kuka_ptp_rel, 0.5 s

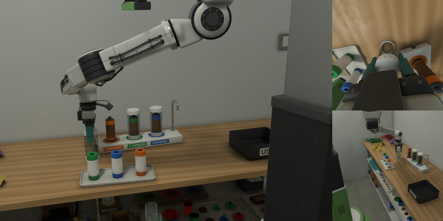R joints -64 69 102 62 -77 -70 -73, 818 253 107, 0 0 -100, 94 -33 0, 58. Torso joints 590. Base. Camera -515 594 613, 85 -45 -28, -47 -88 -2

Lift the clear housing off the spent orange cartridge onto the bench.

PTP_REL {A1 -0.05, A2 0.02, A3 0.06, A4 0.07, A5 0.14, A6 0.10, A7 0.08}
GRIP(73.2)
